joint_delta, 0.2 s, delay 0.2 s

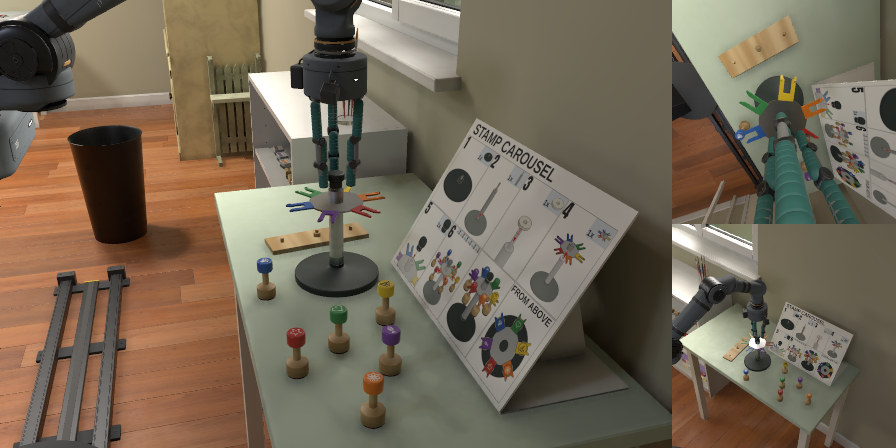R joints 17 -5 48 70 -21 73 -144, 659 -139 190, 0 -1 -100, 92 39 0, 36. Torso joints 822. Camera 406 -1123 570, 23 88 -42, 97 -25 -1

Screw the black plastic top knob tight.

R508489502496499502423488
